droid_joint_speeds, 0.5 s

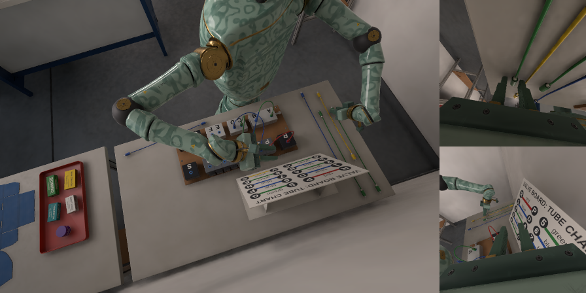R joints 42 100 -38 126 -52 37 -58, 430 -287 1130, 52 71 -49, 80 -59 -1, 24. L joints 83 17 -111 58 -119 120 -26, 455 209 838, -54 25 -81, -42 -91 0, 24. Torso joints 340. Base. Camera 499 -519 1801, -29 17 -94, 66 75 -7

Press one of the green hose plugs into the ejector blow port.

[0.00, -0.01, 0.01, 0.00, -0.01, 0.00, 0.01, 0.79, -0.02, -0.02, -0.01, -0.05, 0.00, 0.00, -0.02, 0.79, 0.000, 0.000, 0.000, 0.000]
